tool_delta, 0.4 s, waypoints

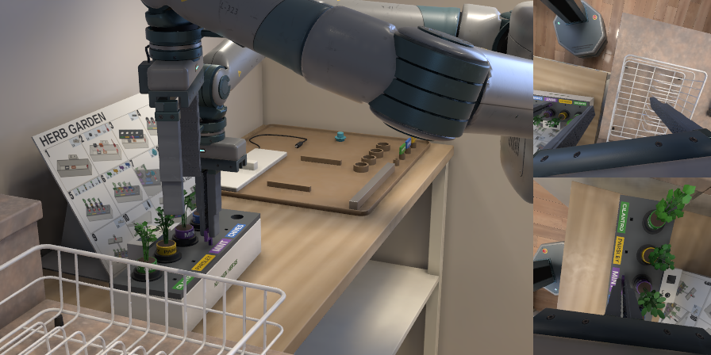R -110 581 1387, 0 100 -1, -94 0 34, 5. L -112 366 1019, 0 100 0, -7 0 -100, 128. Base. Camera 697, -1 33 94, 100 2 0

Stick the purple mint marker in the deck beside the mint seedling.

R500500507500500500495 L500500500500500500500 B500500500
